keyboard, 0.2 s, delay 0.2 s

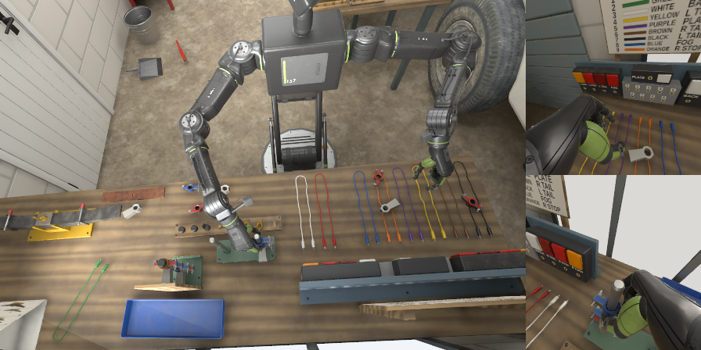R -119 991 190, 44 90 7, 16 0 -99, 22, tips 15 21 124, 15 71 126, 7 45 63, -10 43 56, -22 41 51. L 455 952 372, -37 89 -28, -61 0 79, 24, tips 15 -20 124, 15 -74 125, 7 -43 74, -10 -41 65, -21 -40 59. Base. Camera 1167, -10 91 41, 99 11 0

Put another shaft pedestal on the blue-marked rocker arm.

R> a2 r5 z9 thumb 0 -3 0 index 0 3 0 middle -1 0 4 ring 0 0 3 little 1 -1 3
